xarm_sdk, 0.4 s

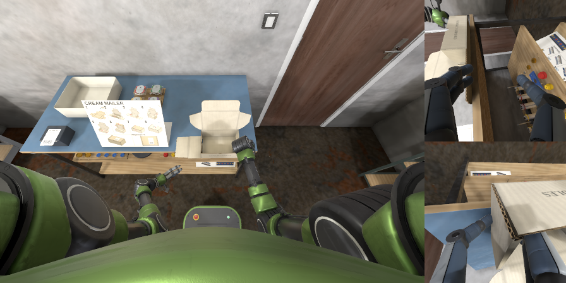R 511 -159 825, 34 21 -92, -14 97 17, 4, tips 0 -11 144, 12 10 146, -12 9 144. L 399 215 736, 57 -80 -17, 4 24 -97, 76, tips 0 47 146, 12 -46 147, -12 -46 147. Base. Head 0 62. Camera 96 1 1696, 47 0 -88, 0 -100 0
right.set_servo_cartesian([511.5, -158.7, 824.7, 169.3, 21.4, -175.5])
right.set_gripper_position(25)
right.move_thumb(0.0, -11.3, 144.4)
right.move_index(11.5, 10.2, 146.2)
right.move_middle(-11.5, 8.9, 144.3)
left.set_servo_cartesian([399.0, 214.9, 736.4, -100.2, 10.0, -146.4])
left.set_gripper_position(511)
left.move_thumb(0.0, 47.0, 145.5)
left.move_index(11.5, -45.6, 146.7)
left.move_middle(-11.5, -46.3, 146.8)
base.move(0.0, 0.0, 0.0)
head.move(0.0, 61.9)

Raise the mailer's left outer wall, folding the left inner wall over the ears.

right.set_servo_cartesian([511.4, -158.6, 823.0, 169.0, 21.3, -175.6])
right.set_gripper_position(72)
right.move_thumb(0.0, -15.4, 144.9)
right.move_index(11.5, 14.2, 146.8)
right.move_middle(-11.5, 13.0, 145.1)
left.set_servo_cartesian([399.2, 214.6, 736.7, -100.4, 10.0, -146.4])
left.set_gripper_position(517)
left.move_thumb(0.0, 47.2, 145.5)
left.move_index(11.5, -45.9, 146.6)
left.move_middle(-11.5, -46.6, 146.9)
base.move(0.1, 0.0, 0.0)
